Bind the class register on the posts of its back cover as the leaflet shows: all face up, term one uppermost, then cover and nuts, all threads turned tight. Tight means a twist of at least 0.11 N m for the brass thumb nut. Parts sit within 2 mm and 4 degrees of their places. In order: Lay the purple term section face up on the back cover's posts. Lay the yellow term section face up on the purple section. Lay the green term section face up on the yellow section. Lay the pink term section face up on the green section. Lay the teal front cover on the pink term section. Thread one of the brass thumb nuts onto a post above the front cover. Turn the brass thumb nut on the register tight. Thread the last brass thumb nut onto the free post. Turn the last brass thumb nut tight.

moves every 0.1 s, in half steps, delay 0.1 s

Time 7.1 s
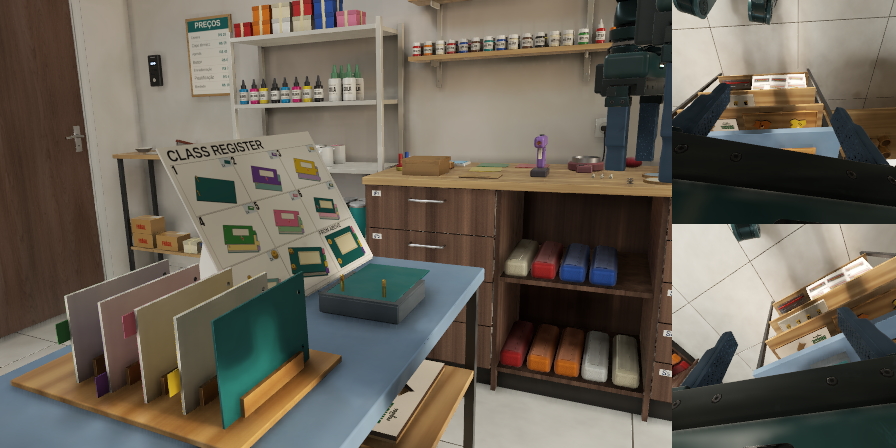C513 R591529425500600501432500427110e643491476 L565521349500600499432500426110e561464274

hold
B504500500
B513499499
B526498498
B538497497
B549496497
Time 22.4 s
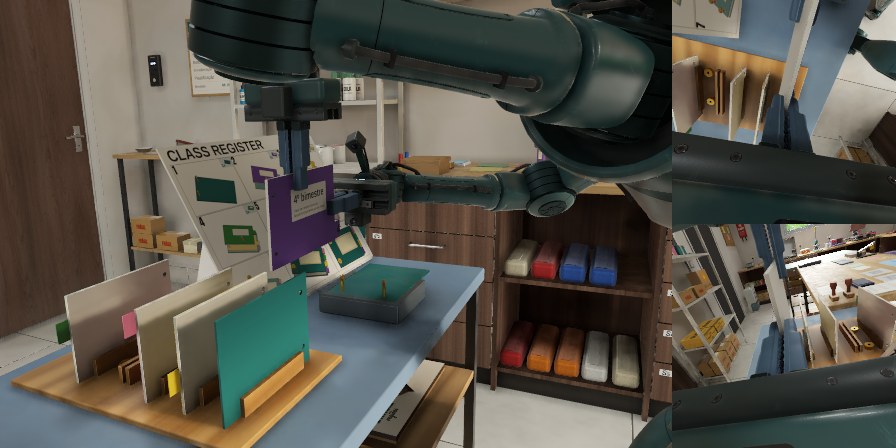C513 R496544439455500411411499545003e594548499 L488532421500600500589500455003e489491347

hold
hold
hold
hold
hold
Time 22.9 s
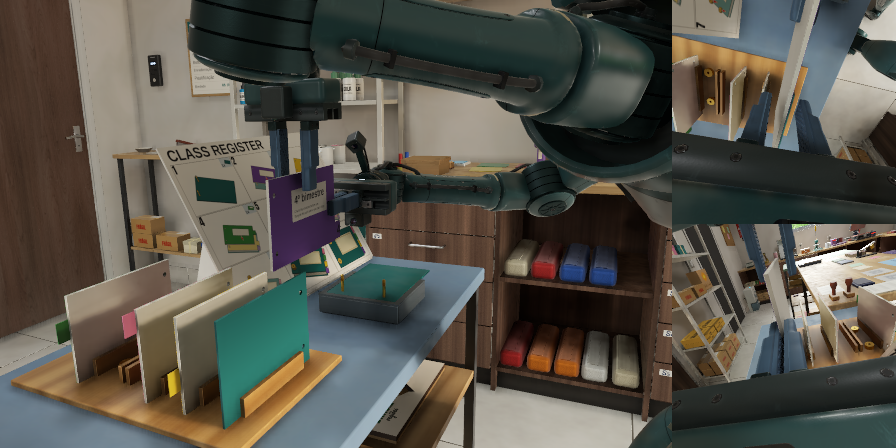C513 R496544439455501411411499545003e594548499 L488532421500600500589500455028e489491347

R504502509 L493492487500492500500
R512508524 L480478465500480500500
R520514540494502490500 L474482458500456500500
R528518550489502474500 L479502471500424500500
R534520556483500460500 L481518484498402499500
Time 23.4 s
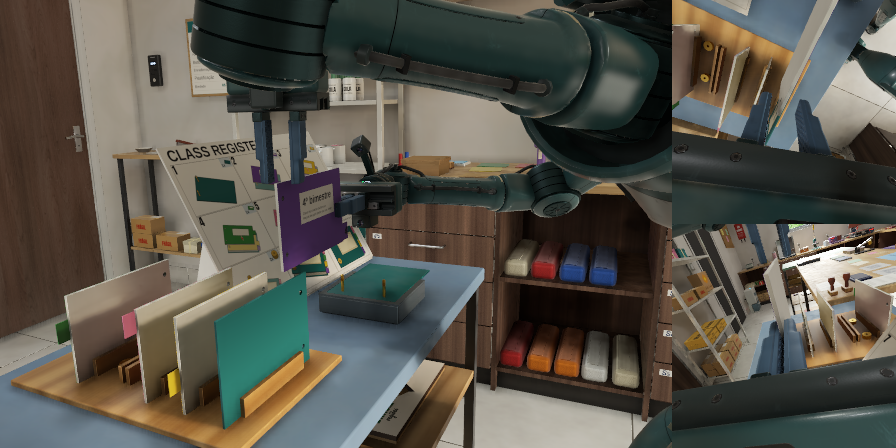C513 R500546447454501411411509546003e599549503 L483530414500600501599500488028e491493342

R535520554476500450500 L482524486498396499500
R534518551473502443500 L483522485500396500500e506502488
R535518550472502441500 L483522485500394500500
R535518550473502443500 L483522485500394500500
R534518551473502443500 L482524486500396500500
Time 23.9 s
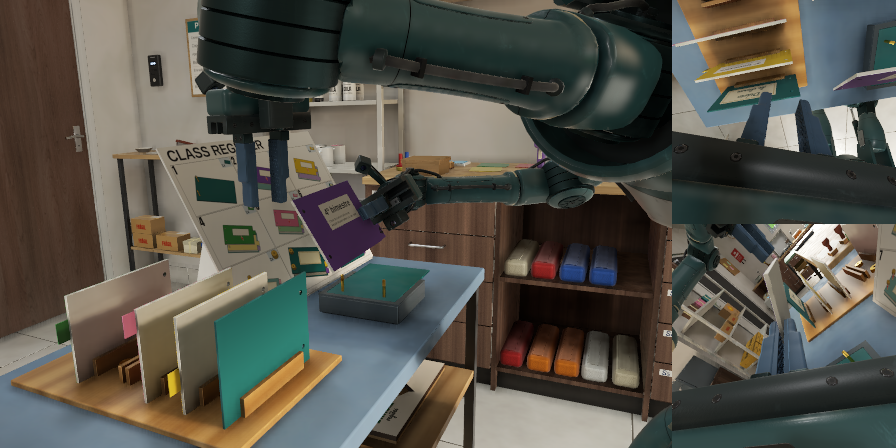C513 R510552461454504411432562538003e610546512 L478536410501600500563499577028e492495338

R534518551474502442500e531478532 L482522486499396502500
R535518550474502442500e529476531 L483522485499396502500
R535518550474502442500 L483522485500396500500
R535518550474502442500 L482522486500394500500
R530522547475502447500 L482522486500394500500e505502489
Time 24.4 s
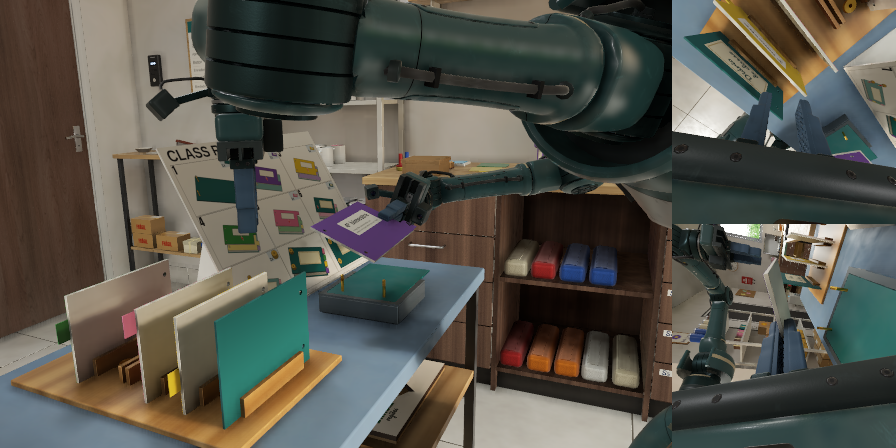C513 R520557475454507411479596519003e619540520 L473542407500600500469500595028e494497335

R526532541478500455500 L485522486500396500500e506498492
R520536526484500469500 L486518488500406500500
R509534514492500485500 L488514489500426500500
R503524504 L490510493500452500500
L497504496500478500500
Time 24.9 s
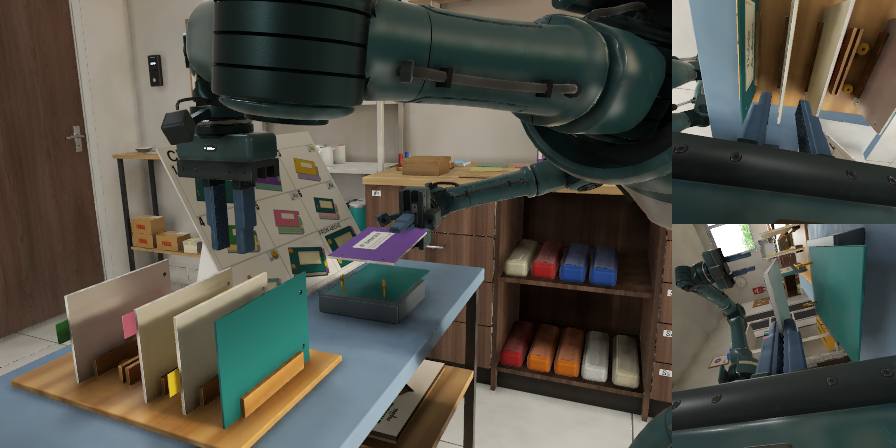C513 R524565482456508411504600507003e620541520 L470547403501600500412500547028e495498333

L500500500
hold
hold
R500510500500502500500 L501508498
R501520498502502501500 L501514498
R499522497502502501500 L501520498498502499500
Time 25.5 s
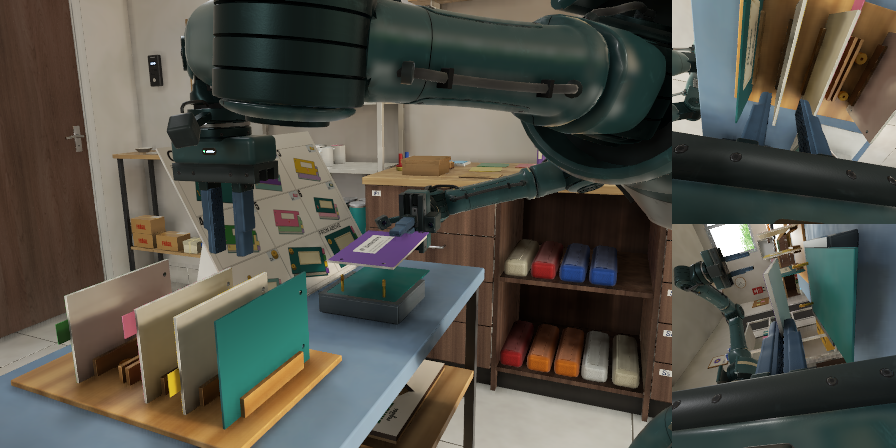C513 R524567482455508411504600507003e620542520 L470548403501600500411500545028e495498333

R498516499 L501522498
R500512500 L501522498
R500508500 L501522498
R502506501 L501522498
R501502503 L498520499
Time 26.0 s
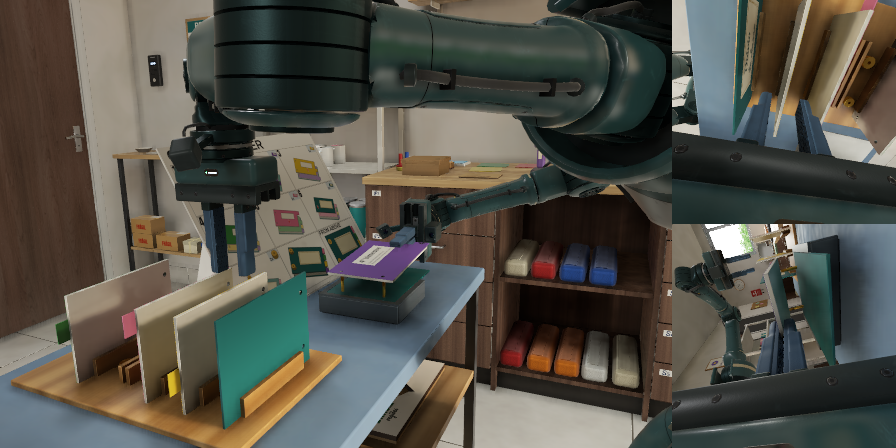C513 R524570481455509411503600508003e620543519 L470554403501600499411501545028e495500333

R502502505 L498518499
R502502505501500498500 L500516500
R502506501 L500516500
R499510497503500499500 L500516500
R499512497503500499500 L500516500
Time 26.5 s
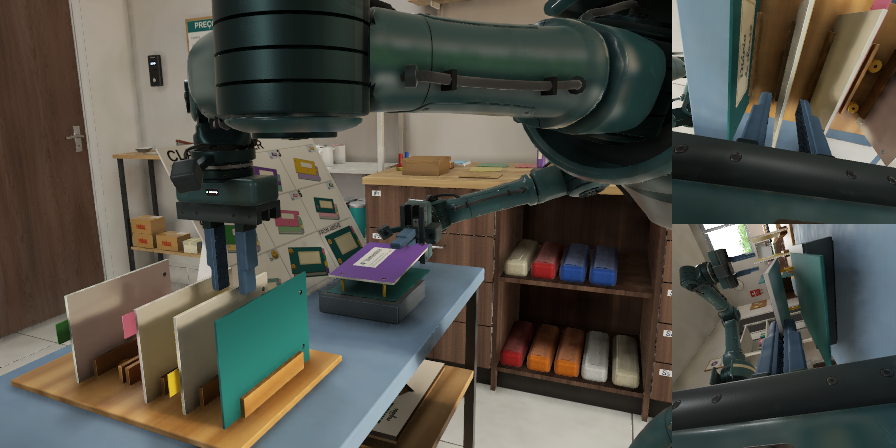C513 R525572482455510411504600509003e620543519 L470559403501600499411501545028e495500333

R498512499503500499500 L500516500
R499514497504500497500 L500512500499502502500
R499512497 L500510500
hold
R500502500
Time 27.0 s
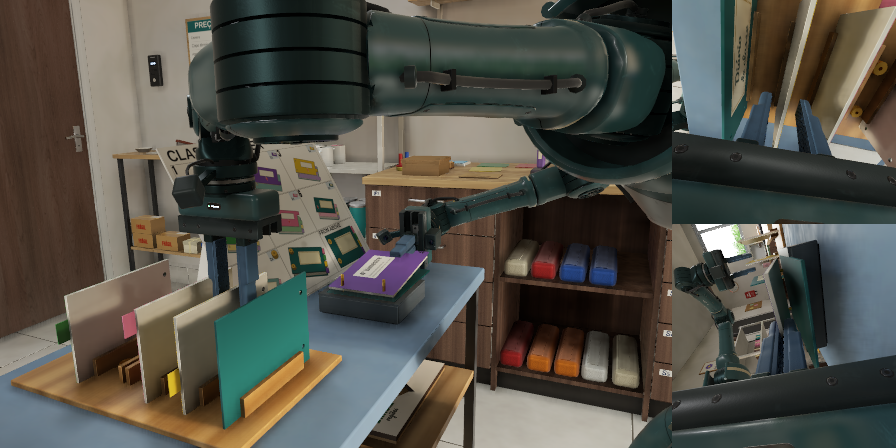C513 R524575482455513412506599511003e619544518 L470562403500600499411501546028e495501333

hold
hold
R500500500502500501511 L500500500500500500472
hold
hold
hold
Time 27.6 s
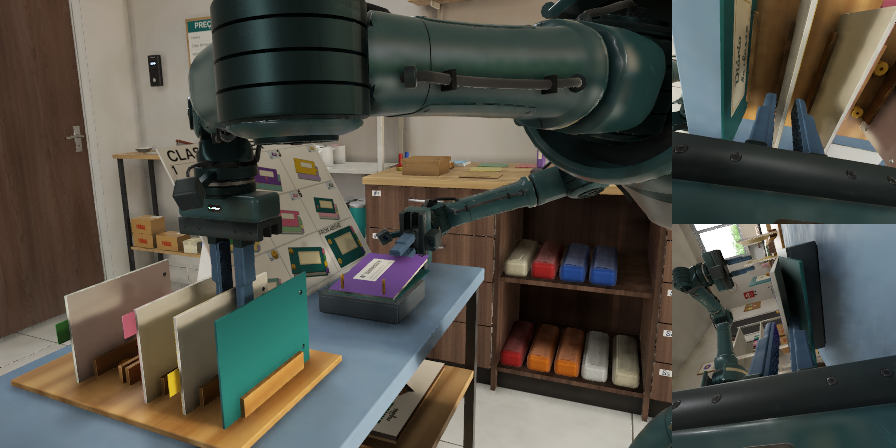C513 R524575481455513412505599512014e619544518 L470562403500600499411501546009e495501333

hold
hold
hold
hold
R508500515
R522500545
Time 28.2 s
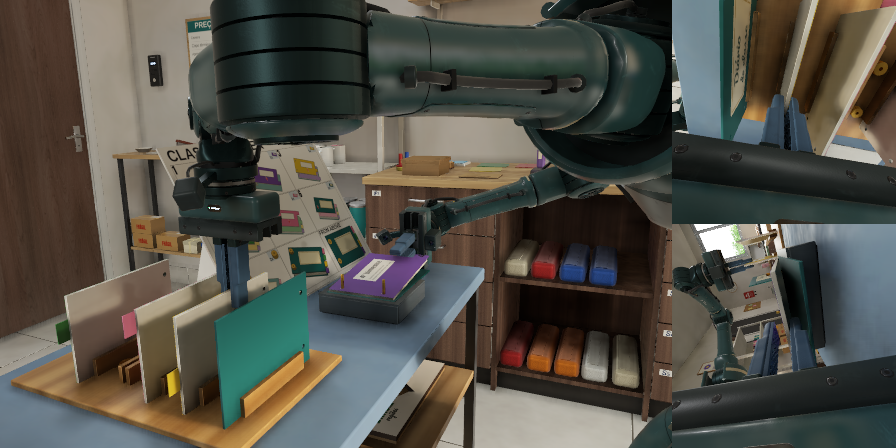C513 R525575483455513412505599512014e619544519 L470562403500600499411500546003e495501333

R528492559
R525476551
R518476531
R507488513
hold
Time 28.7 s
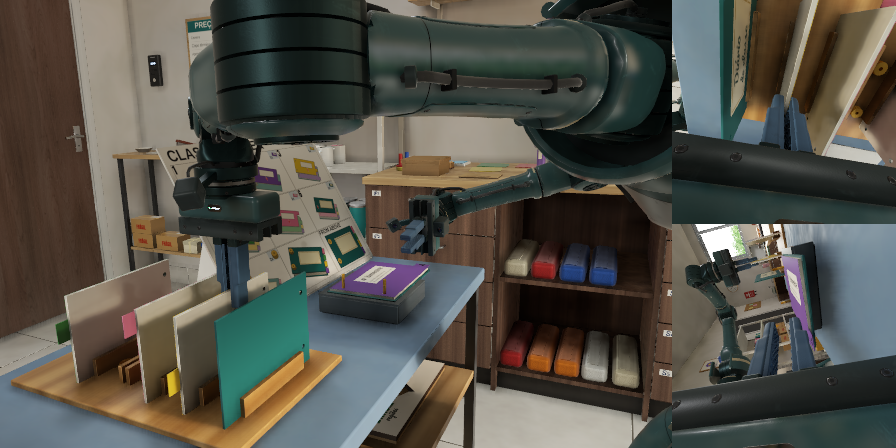C513 R531571494455513412505599512014e623541522 L470562403500600499411500546003e495501333

hold
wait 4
L503500499
hold
L501500498501500498500
hold
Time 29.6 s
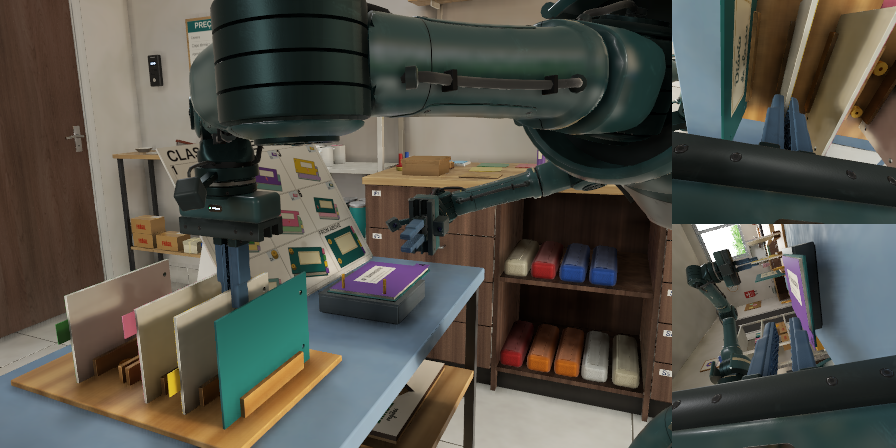C513 R530571494455513412505599512014e623541522 L470562403500600500411500546003e495501332

R501496498500500500540 L501494498
R499486497499500502540 L502464501
R497472496502500505540 L502424501
R491460486506500514539 L502390501
R484456474512498524500 L499374502500506500500
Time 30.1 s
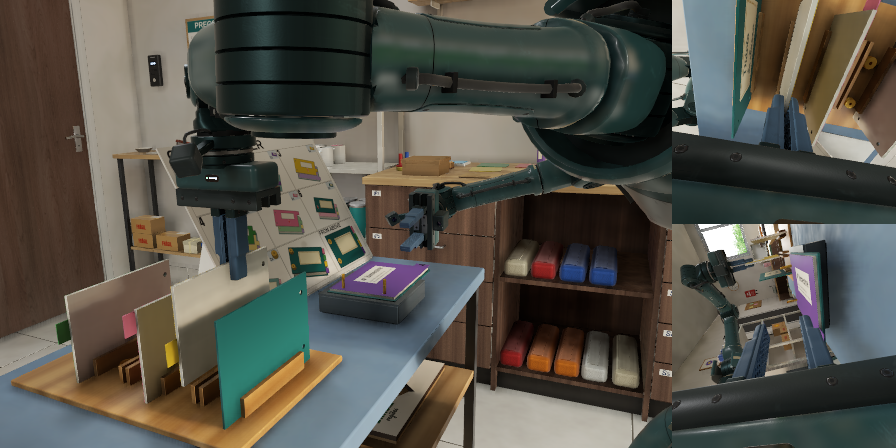C513 R529566492454512412500599514044e624539523 L470548403500600500411500546003e495499332

R476462463516498535500e494494499 L503382504500538500500e495468518
R470470458517498545500 L508402506500572500500
R468474452520496549500 L512438506500594500500
R467476451521496547500 L512470506498606499500
R467476451521498547500 L512482506498610499500
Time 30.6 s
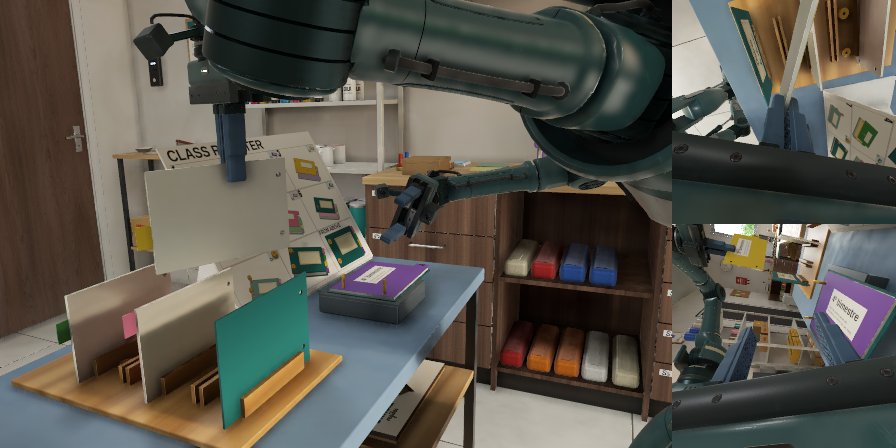C513 R521557480453509412461587530065e620541520 L473525404500600499461501592003e493493336

R468476452520498549500 L513482509500610500500
R469476450520496549500 L514482507502610501500
R468476452520496549500 L514484507500610500500e500488504
R468476452520498549500 L515488510500612500500
R468478452521498547500 L517492515500612500500
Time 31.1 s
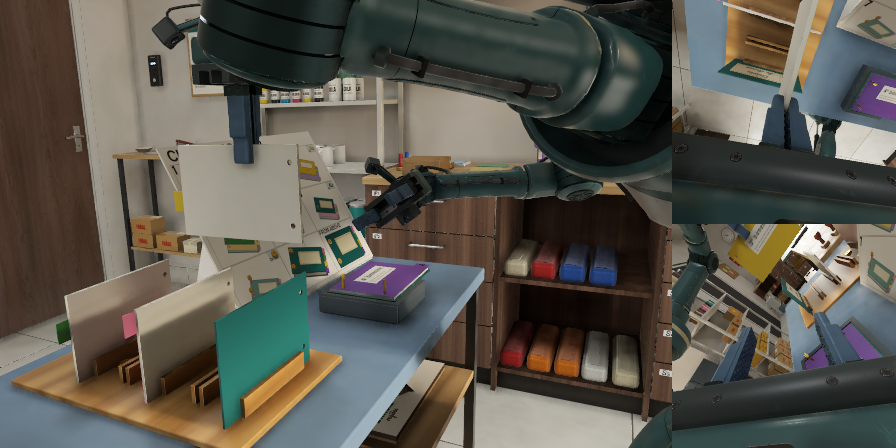C513 R512551467453504412426552542065e613545515 L477521406500600499561501579003e493492338

R468476452521498547500 L522506523500610500500
R467476454521498547500 L526520533501610498500
R473480457518496543500 L533534546501612498500
R476482463517498538500 L536544552500608500500e486498531
R481486472512498529500 L533542546500590500500e488498528
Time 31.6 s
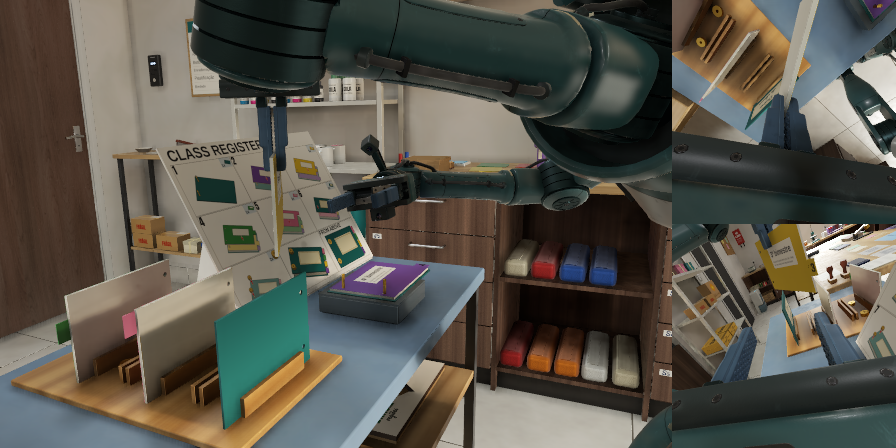C513 R504545455454501411411509545065e603547508 L484528416500600500599500486003e490492344

R488490480508498520500 L525532535500568500500e490500524
R494496490504500509500 L512518520502538501500
hold
L500498500501502498500
L500498500
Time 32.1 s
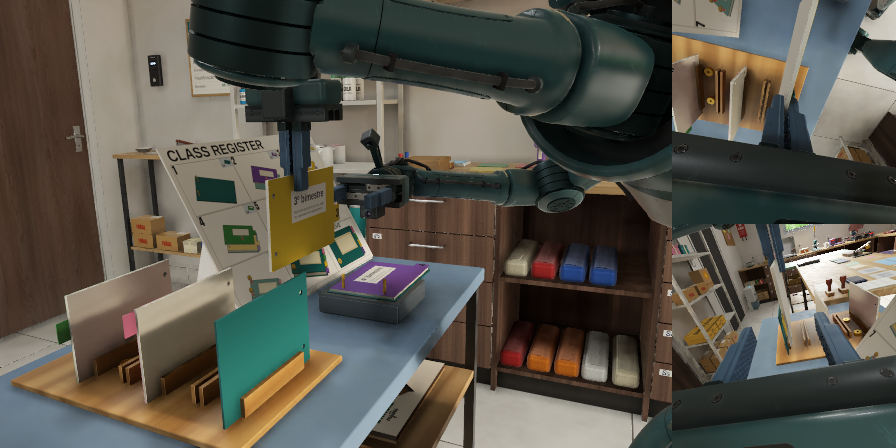C513 R502544452455501411411499545065e601547506 L488532421500600500589500455003e488492347

hold
hold
hold
R486500470499500502460
R474502442497500501460
R470502435498500499460
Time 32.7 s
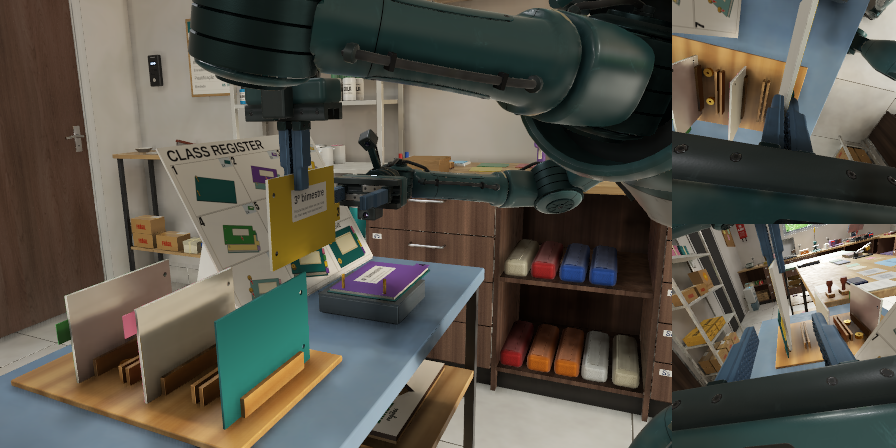C513 R499544446455500411411499545050e598548502 L488532421500600500589500455003e488492348

R476502450500500500460
R487500473500500500460
hold
R500500500
hold
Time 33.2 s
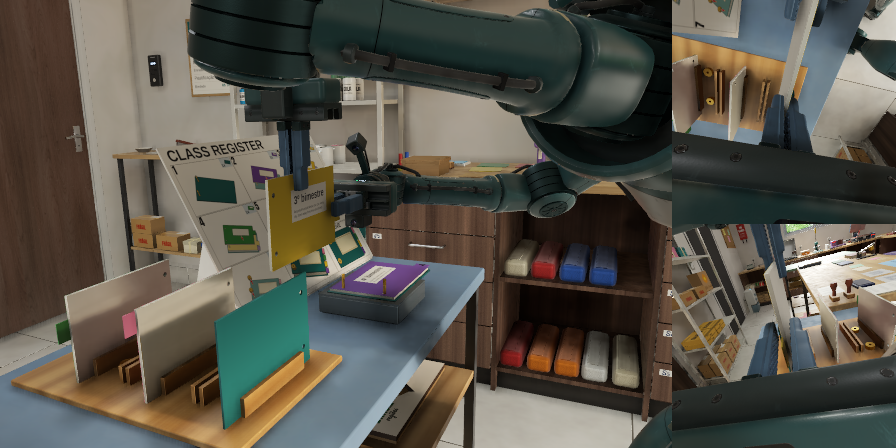C513 R496544439455500411411499545005e594548499 L488532421500600500589500455003e488492348

hold
hold
L500500500500500500525
hold
hold
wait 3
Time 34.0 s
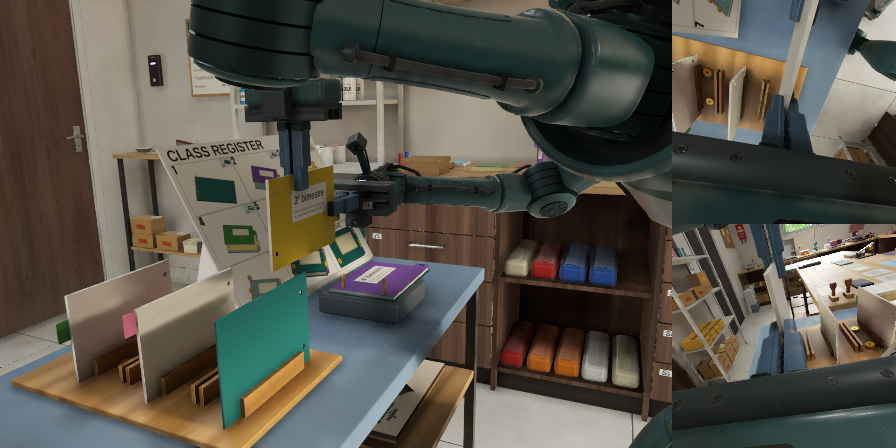C513 R496544439455500411411500545003e594548499 L488532421500600500589500455010e488492347

hold
hold
hold
hold
R504502509 L490492488500494500500
R512508524 L473478468500482500500
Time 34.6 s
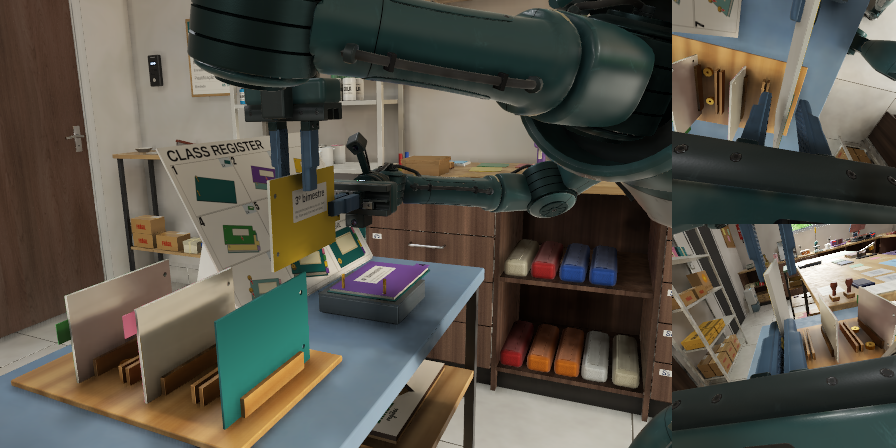C513 R496544439455500411411499545003e595548499 L488532421500600500590500455028e489492347

R520516540496500491500 L457482466500456500500
R528520550488502476500 L446502486500422500500
R533522558481502459500e540496541 L441520501498402499500
R536522557476500450500e540490541 L438524507499396502500e495498513
R535522554475500444500 L438522507499394502500e495496513
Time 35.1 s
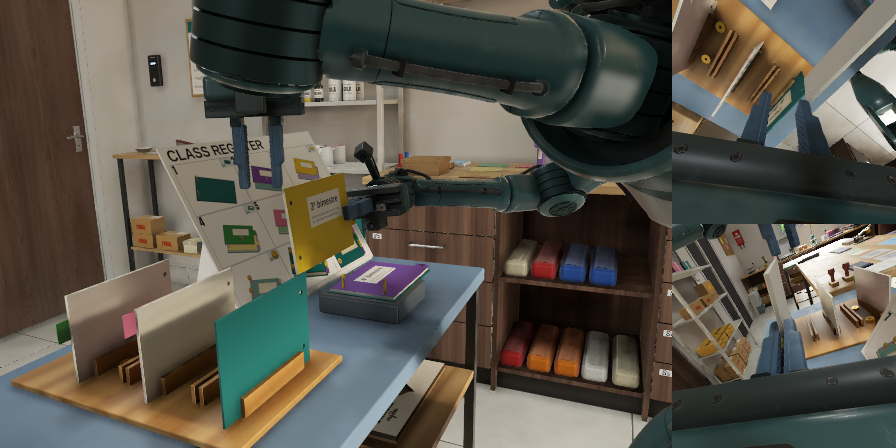C513 R503549452454501411414525545003e604548508 L474532417501600500598499518028e489493345

R536522552474502442500 L441522506499396502500e494498517
R536522552474502442500 L441524506500396500500
R536522552474502442500 L441522506502396501500
R533522553474502442500 L441522506501396503500
R534522551473502443500 L441522506499394502500
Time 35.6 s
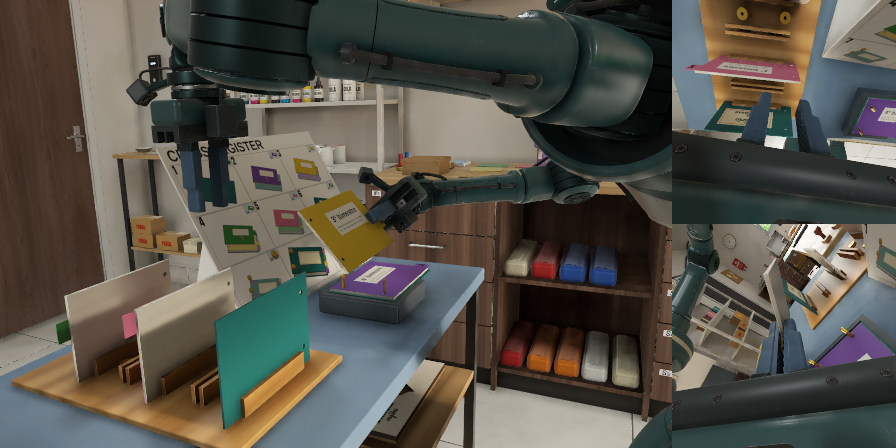C513 R513555466453505412444576534003e614544516 L457538418501600501538499593028e487493351

R534522551473504443500 L441522506500396500500e491500531
R536522552474502442500 L441522506500396500500e493496532
R533526549475502447500 L441522506500396500500
R526534541480502456500 L440524507499396502500
R518538527486500470500 L445520506499406502500
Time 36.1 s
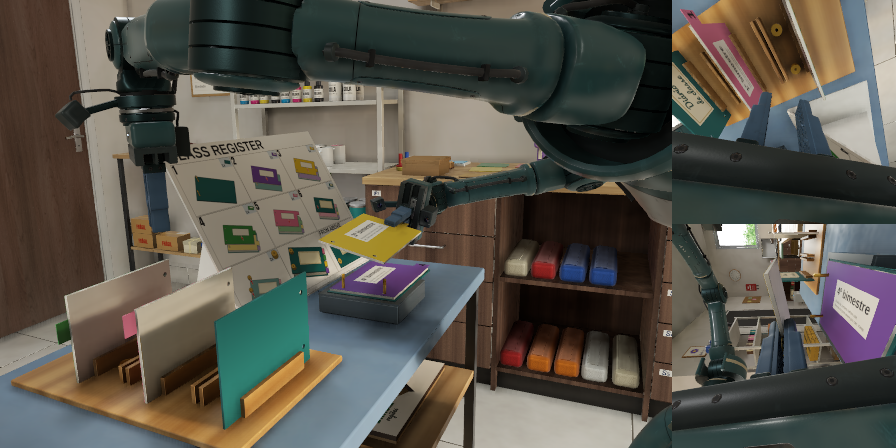C513 R523562480454508412493599513003e621540521 L441544420501600500442500581028e485494361

R509534514492500485500 L458516503499426502500
R503524504 L474510502502452501500
R500510500 L488504501502478501500
hold
R500500500500500500500
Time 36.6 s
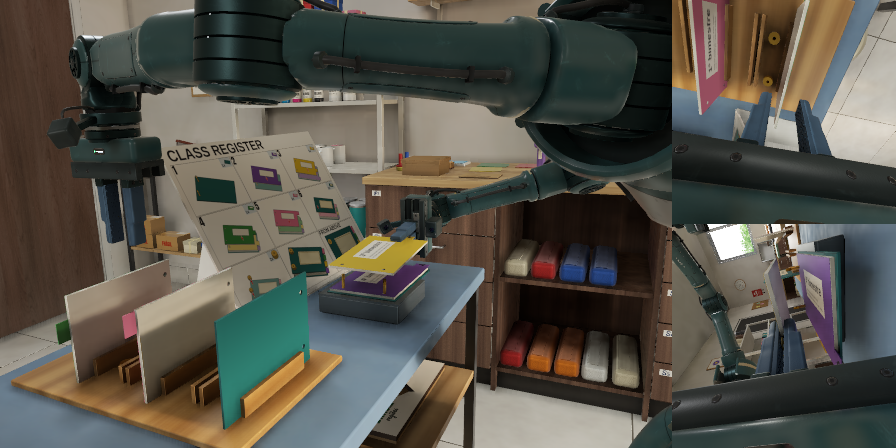C513 R525568483455508411503600508003e620542520 L433547421501600501410500544028e484495366

R500500500
R501502498501500498500 L500506500
R501508498 L502514501498502499500
R499510497501500498500 L502522501497502501500
R499510497 L501528503
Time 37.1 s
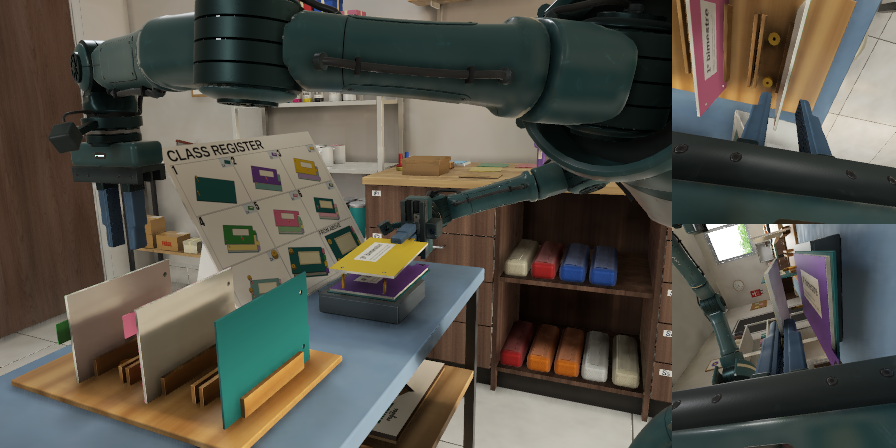C513 R525569482455510411505600508003e620542520 L433550421501600500411500545028e484496366

R500508500 L501530503500502500500
R501506503 L501528503
R502502505 L502524501
R503502504 L501524498
R502504501503500499500 L498522499
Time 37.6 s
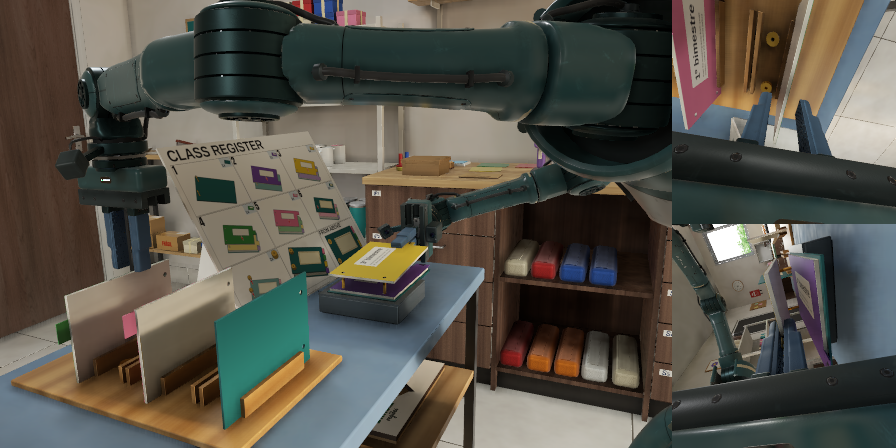C513 R525571483455510411505600509003e620542519 L433557422501600500411501546028e483499366

R499510497505500498500 L500520500
R496512495505500498500 L500520500
R496514494504500497500 L500518500
R496512494 L500512500
hold
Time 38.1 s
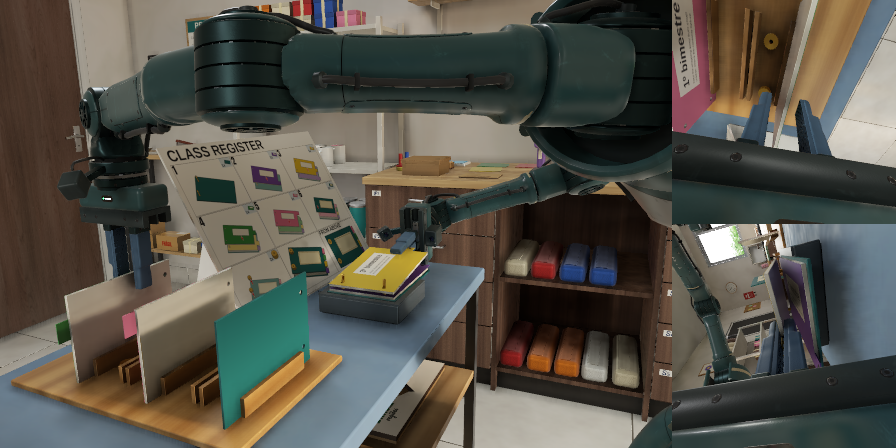C513 R525574482455514412507599512003e619542519 L433562422501600500411500546028e483501367

L500500500
hold
hold
R500500500500500500511 L500500500500500500472
hold
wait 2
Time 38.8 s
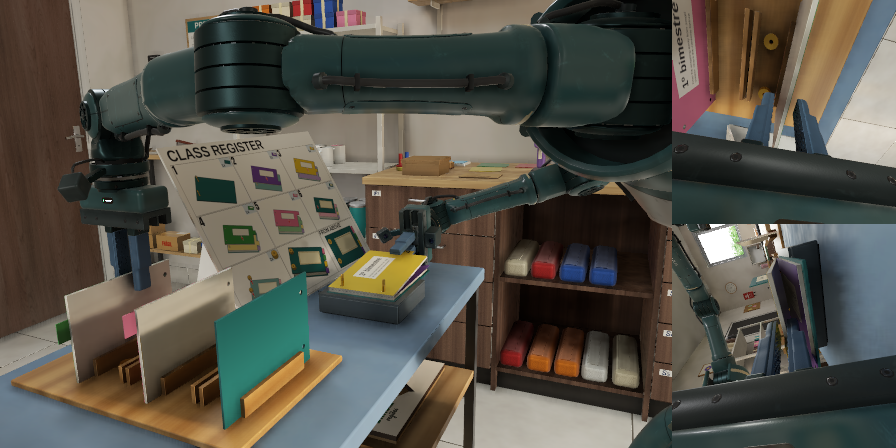C513 R524574482455514412507599512014e619543519 L433562422501600500411500546014e483501367

hold
hold
hold
hold
R508500515
R523498543
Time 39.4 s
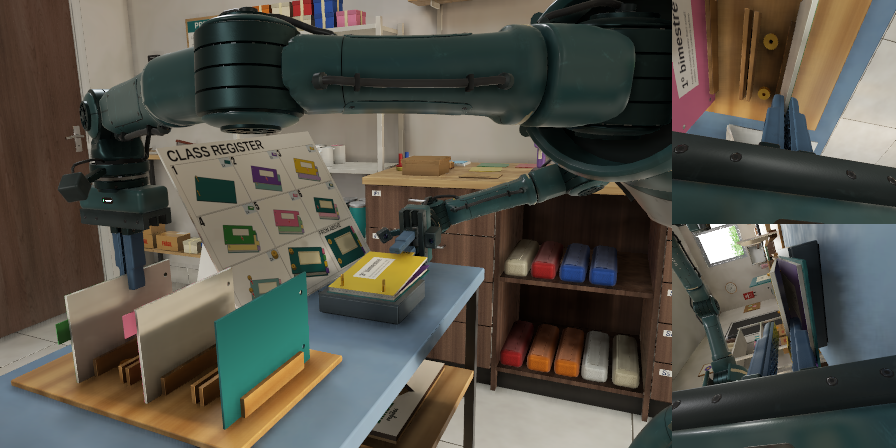C513 R525574482455514412507599512014e619542519 L433562422500600500411500546003e483501366

R528490559
R525478551
R517476533
R508488515
hold
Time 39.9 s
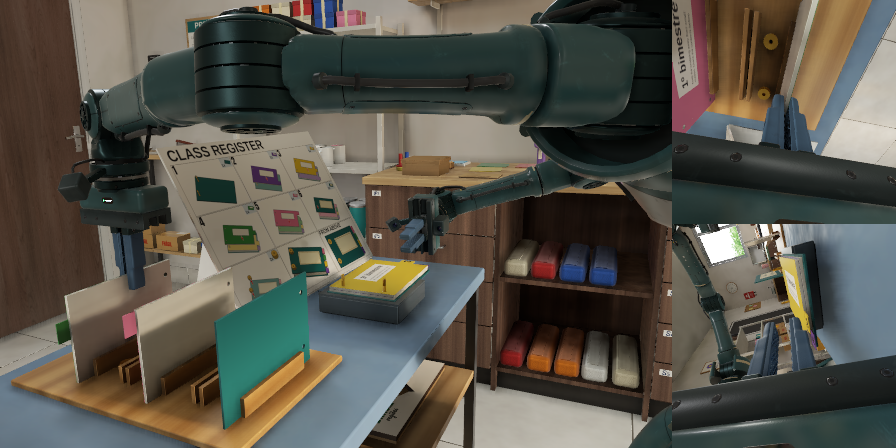C513 R531570494455514412507599512014e623539522 L433562422500600500411500545003e483501366

hold
hold
hold
R499484497501500503540 L500462500
R496470494504500506540 L500422500
R492458485508498515540 L502388501e503454504
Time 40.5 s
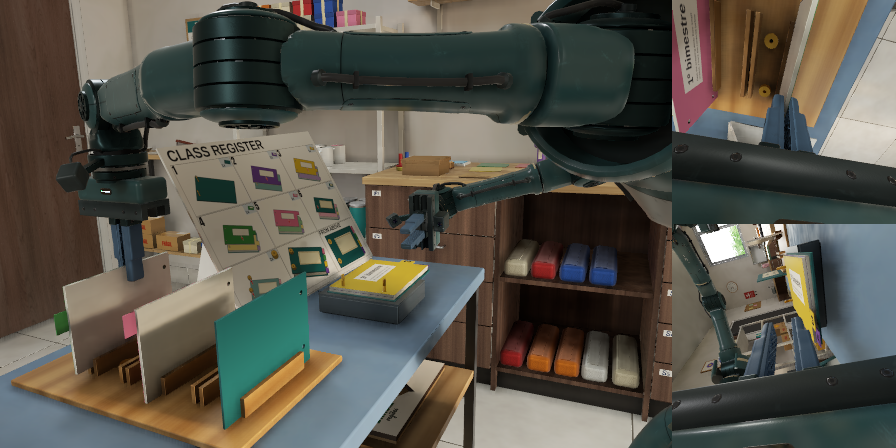C513 R530567493455514412505599513028e624538523 L433554422500600500411500546003e483498366

R483458476510498525537 L506374501500508500500e506444505
R474462464515498537500e493498501 L521386502500538500500
R469472455520498544500 L542412501498572499500
R469476450520496549500 L556450500498594499500
R469478450520496549500 L564482499500606500500
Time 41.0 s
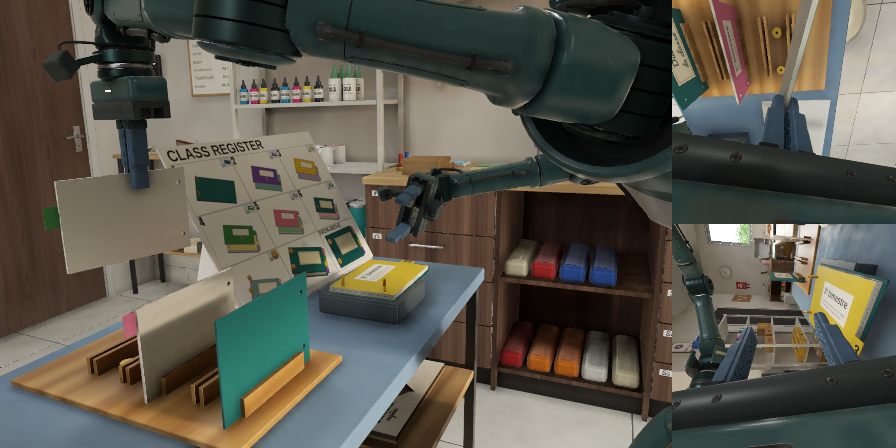C513 R523558483453511412469591528065e622539522 L442528422500600500443500582003e485487363

R467476451520498549500 L565496500501610498500
R467478451520498549500 L567496501499610497500
R468478452520496549500 L567496501498610499500
R468478452520496549500 L567496501500610500500
R468478452520498549500 L568498499499610497500
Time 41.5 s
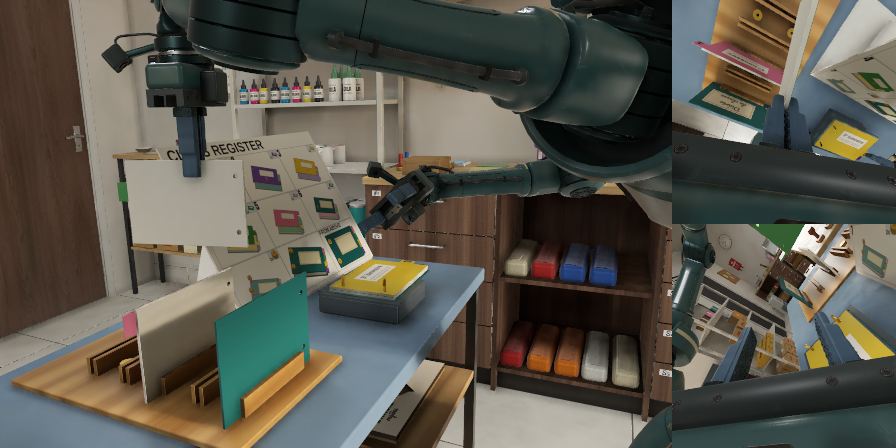C513 R514552470453506412431560541065e615544516 L460527422499600500543501590003e487490354

R469478450521498547500 L568500499499612497500e506500480
R469478450519496546500 L567504501501612498500e506502480
R471478451518496548500 L565510500501610498500e504508484
R473480457518498543500 L565516500499610497500e503508486
R474484462517498538500 L565520500500608500500e503506490
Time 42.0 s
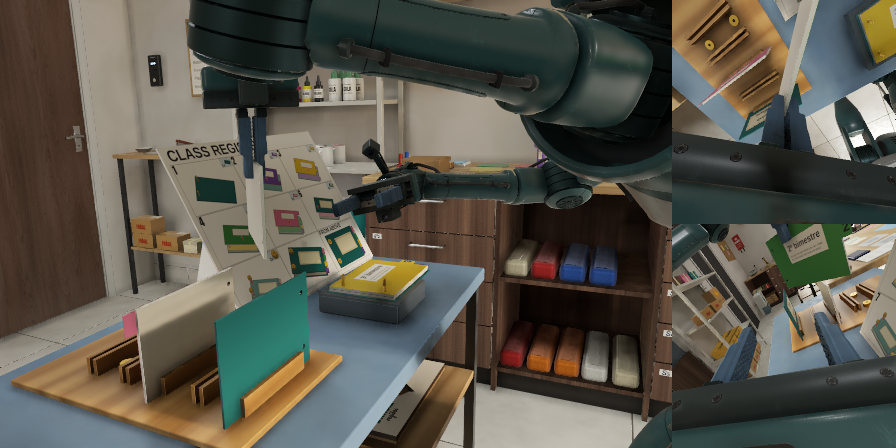C513 R506546456454501411412517545065e605547509 L479529421500600500600500506003e488491349

R481488472512498529500 L554518501500590500500
R488492480508500520500 L540514500501568498500
R493496492 L522508500501538498500
R498498499501500503500
hold
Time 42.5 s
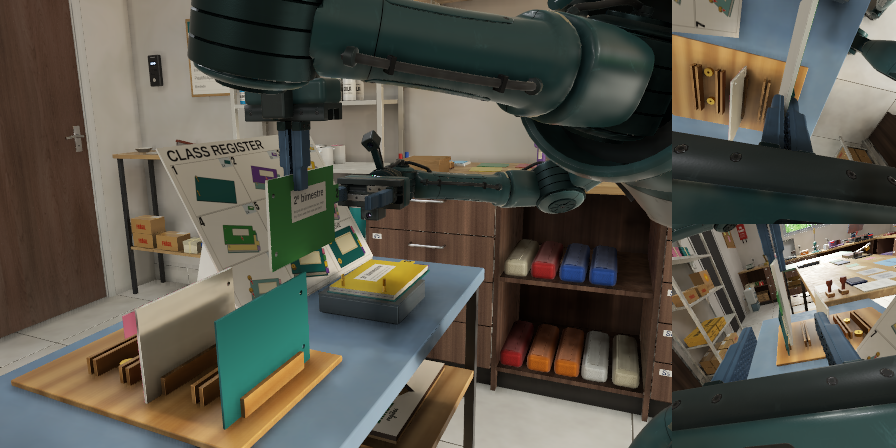C513 R502544452455500411411499545065e602548506 L488532421500600500589500454003e488493347

hold
R487500469501500498460
R474500442501500498460
R472500436500500500460
R477500452502500501460
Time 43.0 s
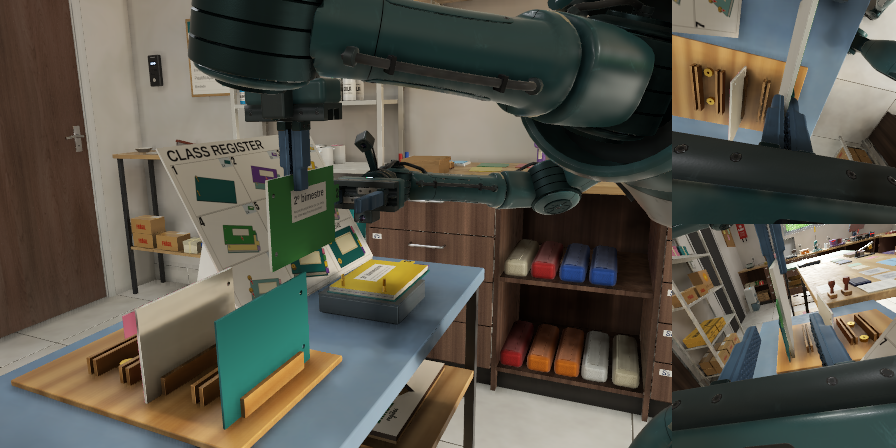C513 R498544442455500411411499545046e597548501 L488532421500600500589500455003e488493347

R487502473502500501460
R496500491500500500463
hold
hold
hold
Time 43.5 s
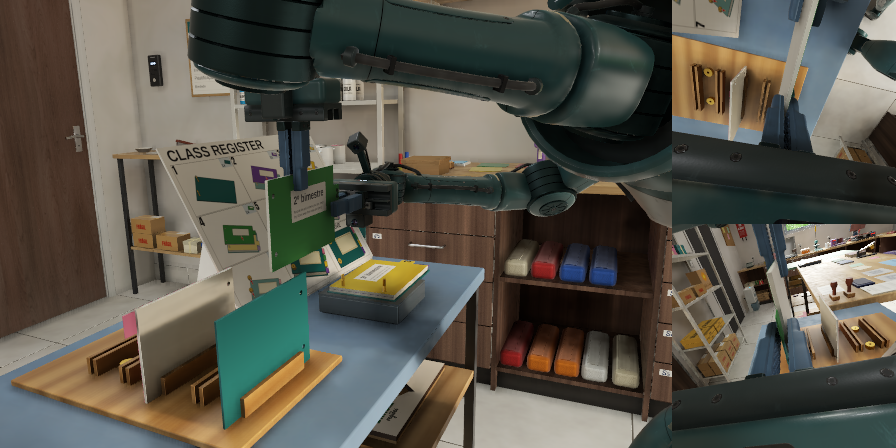C513 R496544439455501411411499545004e594548499 L488532421500600500589500455003e488493347

hold
hold
L499500502499500502525
hold
L500500500
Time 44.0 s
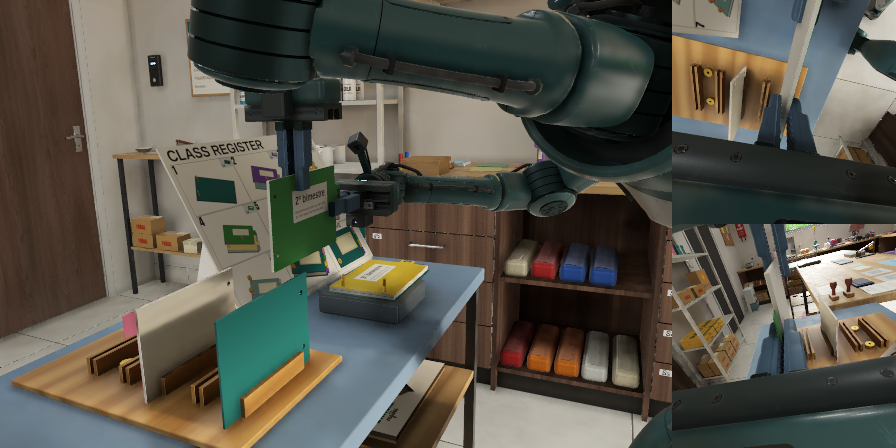C513 R496544439455501411411499545003e595548499 L488532421500600500589500455017e488492348

hold
hold
hold
R504502509 L493492487500492500500
R512508524 L477478466500480500500
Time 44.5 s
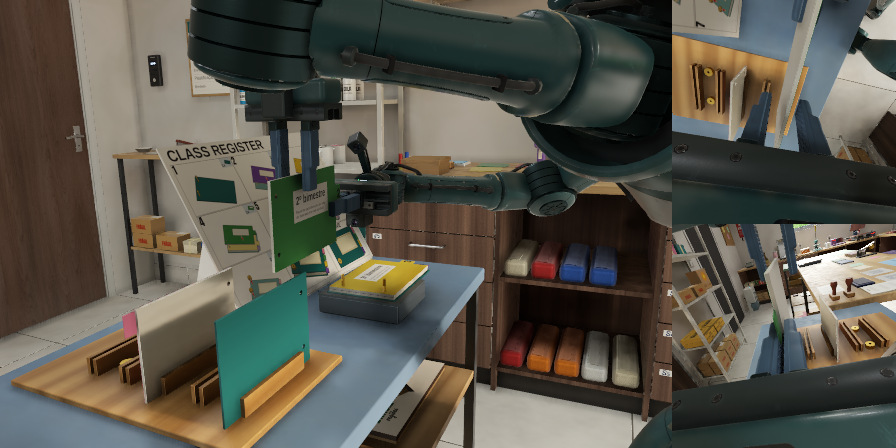C513 R497544439455501411411499545003e595548500 L487532420500600500590500457028e489492347

R522516540495500488500 L468482461500456500500
R530520551487502473500 L469502477500424500500
R533524558483502460500 L469518491500402500500
R535524554476502450500 L467522494500396500500e503500495
R534522551473502443500 L468522493500396500500
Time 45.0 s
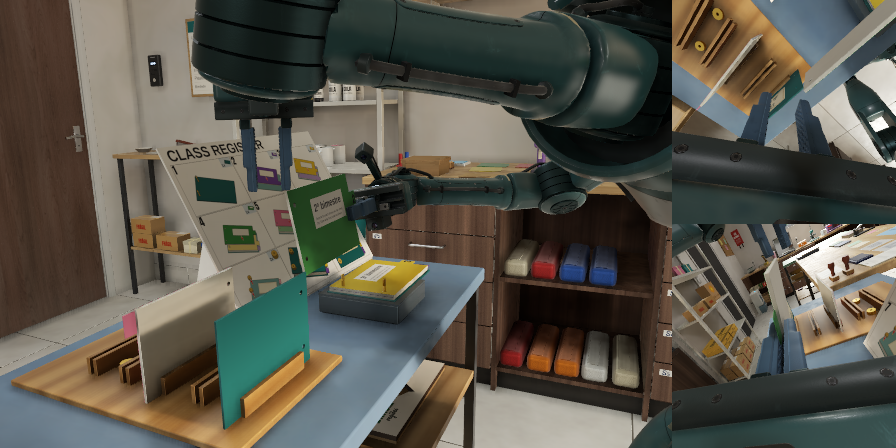C513 R505550453454502411416530545003e605548508 L478532414500600500596500528028e490494342

R534522551474502442500e535482536 L471522492500396500500
R533520553474502442500 L469524491500394500500
R533522553474502442500 L468522493500394500500
R535524550474502442500 L470522493500396500500
R534522551474504442500 L470522493499396502500
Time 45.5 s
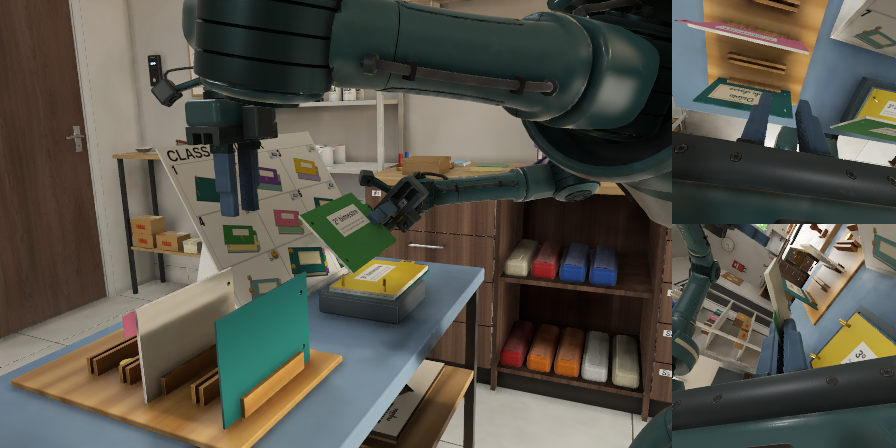C513 R514556467453506412449580532003e614543516 L470539412501600500528500596028e491496341

R534522551474504442500 L470522493499396502500
R534522551474502442500 L467522494500396500500e500500500
R532526548475502447500 L467522494500396500500e500498500
R527534539480502456500 L470520493500396500500e498502504
R519538528486502470500 L472520493500406500500e498502504
